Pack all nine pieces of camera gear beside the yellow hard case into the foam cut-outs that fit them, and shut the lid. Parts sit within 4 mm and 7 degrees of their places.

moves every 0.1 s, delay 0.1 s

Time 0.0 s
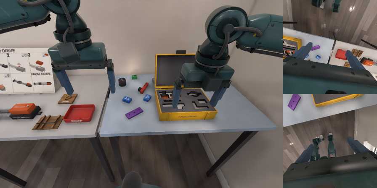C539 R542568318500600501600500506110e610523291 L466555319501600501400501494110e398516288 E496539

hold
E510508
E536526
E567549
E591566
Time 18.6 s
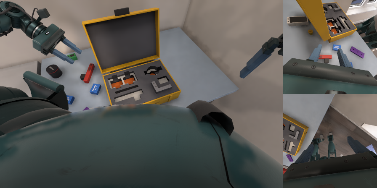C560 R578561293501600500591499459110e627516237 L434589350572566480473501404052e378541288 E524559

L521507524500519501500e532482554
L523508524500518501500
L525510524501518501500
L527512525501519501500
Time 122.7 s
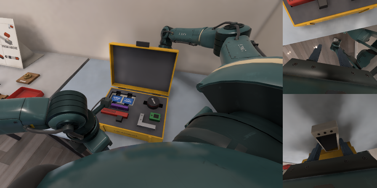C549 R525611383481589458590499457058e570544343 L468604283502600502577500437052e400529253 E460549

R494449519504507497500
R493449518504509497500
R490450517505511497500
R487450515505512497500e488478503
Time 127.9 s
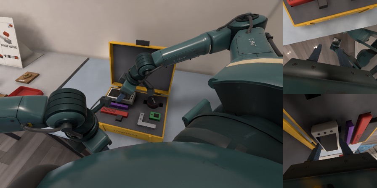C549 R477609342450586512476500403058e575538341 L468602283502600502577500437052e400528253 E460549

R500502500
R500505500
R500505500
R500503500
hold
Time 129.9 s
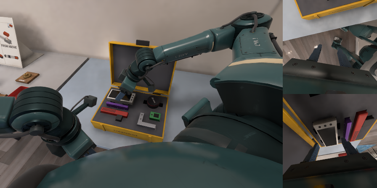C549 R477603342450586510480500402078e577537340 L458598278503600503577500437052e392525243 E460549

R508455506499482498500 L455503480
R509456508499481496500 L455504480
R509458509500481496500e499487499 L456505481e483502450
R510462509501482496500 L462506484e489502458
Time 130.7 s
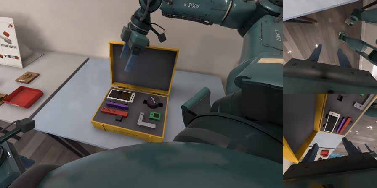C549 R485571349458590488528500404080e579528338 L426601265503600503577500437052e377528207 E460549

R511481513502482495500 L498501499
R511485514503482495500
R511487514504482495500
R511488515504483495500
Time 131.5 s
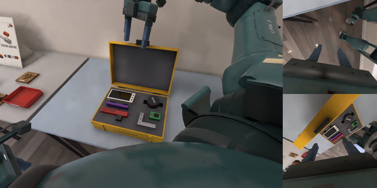C549 R495556361483597480575500433080e570522341 L424602263502600503577500437052e377529205 E460549

R512493517504482498500e493493501
R511495516502482499500
R509496513499483500500
R506498510498485501500
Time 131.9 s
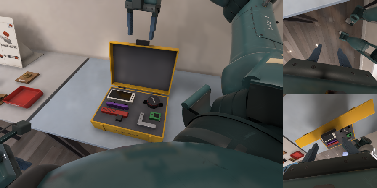C549 R500553368491598482588499452080e567520342 L424602264502600503577500437052e377529205 E460549

R504500507497487501500
R502500504497491501500
R501500502498494501500
R501502501
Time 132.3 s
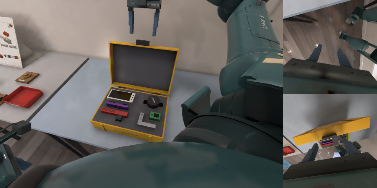C549 R502552372494597477596499472080e563520343 L424602264502600503577500437052e377529205 E460549

R500504500
R500504500
hold
hold
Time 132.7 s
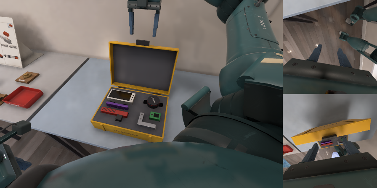C549 R502553372495597475597499476080e563521343 L424602264502600503577500437052e377529205 E460549

hold
R500507500
R500514500
R500516500
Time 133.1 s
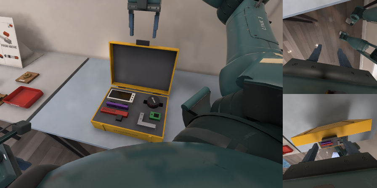C549 R502554372494597476597499475080e564521343 L424602264502600503577500437052e377529205 E460549

R500514500
R500511499
R500507500
hold
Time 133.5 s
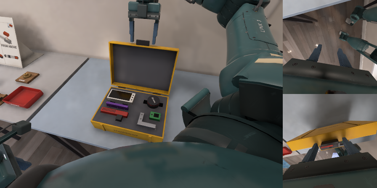C549 R503561372495597476597499475080e565524343 L424602264502600503577500437052e377529205 E460549

hold
R500500500500500499474
hold
hold
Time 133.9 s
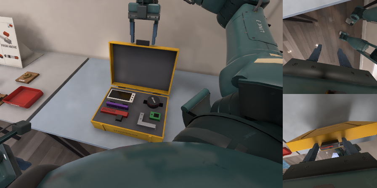C549 R503561372495597476597498475072e565524343 L424602264502600503577500437052e377529205 E460549

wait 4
R500500500500500501496
hold
hold
hold
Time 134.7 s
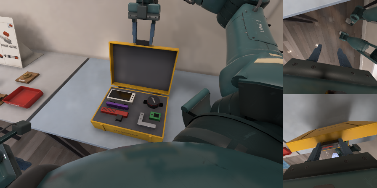C549 R503561372495597476597499475056e565524343 L424602264502600503577500437052e377529205 E460549

hold
R499498495500500500500
R497496488
R495493479
R493492472e506495497
R492493465
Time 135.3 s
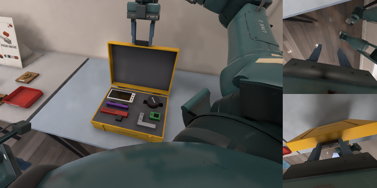C549 R501560367494597476597499475056e566524343 L424602263502600503577500437052e377529205 E460549

R490494459 L500500500
R490497457
R490501456
R490505456
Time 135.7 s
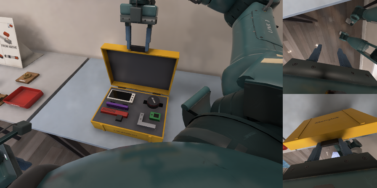C549 R497558351494597476597500475056e569523341 L424602264502600503577500437052e377529205 E460549

R490508457500500499500
R490512458e497495500
R491515459e495496501
R491519461
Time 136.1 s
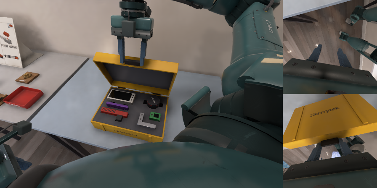C549 R493561335494597477597500475056e569522341 L424602264502600503577500437052e377529205 E460549

R492522462
R492525464
R493528466
R493531469
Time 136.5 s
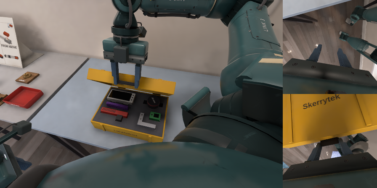C549 R489571317494597477597500475056e565523343 L424602264502600503577500437052e377529205 E460549

R494534471
R495536474e482507506
R495538477500499499507e481507507
R496540480500500499506e478511506
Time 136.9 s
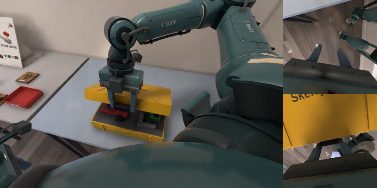C549 R486583306494597477597500475056e558525345 L424602264502600503577500437052e377529205 E460549

R497540483e481515506
R498536487e485516505
R499532491e486514503
R499525493
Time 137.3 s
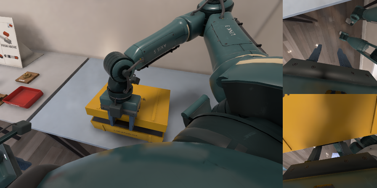C549 R484601298494597478597500476056e550531347 L424602263502600503577500437052e377529205 E460549

R500520495
R500515496
R500511497
R500506497
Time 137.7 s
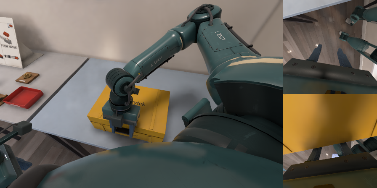C549 R484610296494597478597500476056e546535348 L424602263502600503577500437052e377529205 E460549

R500505498
R500506498
hold
hold
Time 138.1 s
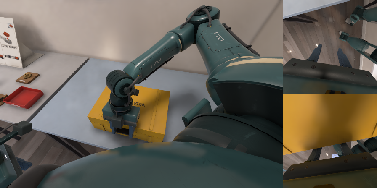C549 R484612296494597478597500476056e546536348 L424603264502600503577500437052e377529205 E460549

hold
R500504499499500500512
hold
R500503500
hold
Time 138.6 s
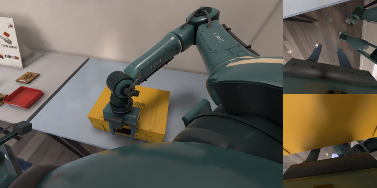C549 R484612296495597477597500476064e546537348 L424602264502600503577500437052e377529205 E460549

R500499501500500500532
R500497501
R500492501
R500485500
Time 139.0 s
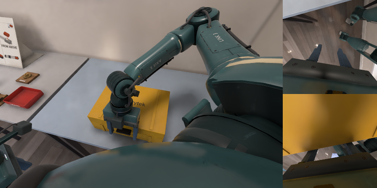C549 R484612296495597476597499476086e546536348 L424602264502600503577500437052e377529205 E460549

R500478501
R500472502
R500468503
R501467504
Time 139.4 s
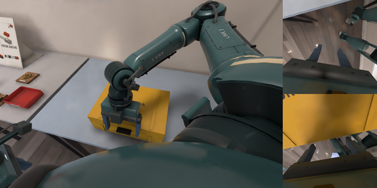C549 R484605296494597477597500476100e549532348 L424602264502600503577500437052e377529205 E460549

R502468506e510483496
R502471508
R502477508
R502485507
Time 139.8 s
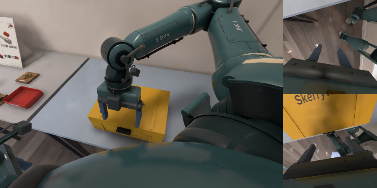C549 R484590299494597477597500476100e553526346 L424602264502600503577500437052e377529205 E460549

R501492505
R500497502
hold
hold
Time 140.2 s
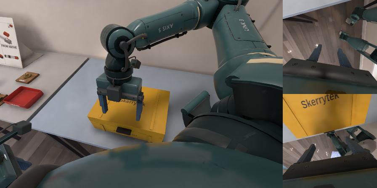C549 R485585301494597476597500476100e555524346 L424602264502600503577500437052e377529205 E460549

R500500500
hold
hold
hold
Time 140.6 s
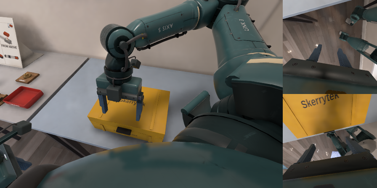C549 R485585301494597476597500476100e555524346 L424602264502600503577500437052e377529205 E460549

hold
hold
hold
hold
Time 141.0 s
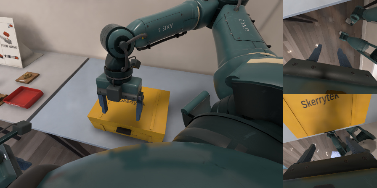C549 R485585301494597477597500476100e555524346 L424602264502600503577500437052e377529205 E460549

done
